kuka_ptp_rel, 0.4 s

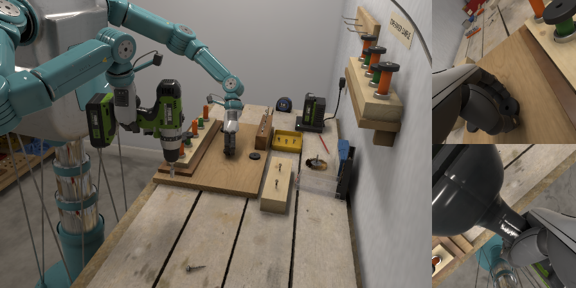R joints 54 57 -50 128 84 -99 148, 346 -183 257, -8 73 -68, 7 -67 -74, 0, tips 14 58 109, 21 44 88, 5 37 78. L joints 66 29 -94 56 118 -43 -69, 525 161 38, 0 0 -100, -26 96 0, 33, tips 16 -24 124, 21 -72 125, 4 -73 125. Torso joints 446. Base. Camera 748 -1034 648, -20 88 -44, 97 24 3

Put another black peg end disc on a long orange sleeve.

R: PTP_REL {A1 0.02, A2 0.00, A3 0.01, A4 0.08, A5 0.01, A6 -0.02, A7 0.07}
L: PTP_REL {A1 7.30, A2 9.02, A3 -5.13, A4 17.55, A5 -2.28, A6 1.32, A7 8.41}
L: GRIP(18.1)
L: SET_thumb({thumb_x 0.1, thumb_y -1.0, thumb_z -0.2})
L: SET_index({index_x 0.0, index_y 2.1, index_z 0.1})
L: SET_middle({middle_x 0.0, middle_y 0.9, middle_z -0.1})
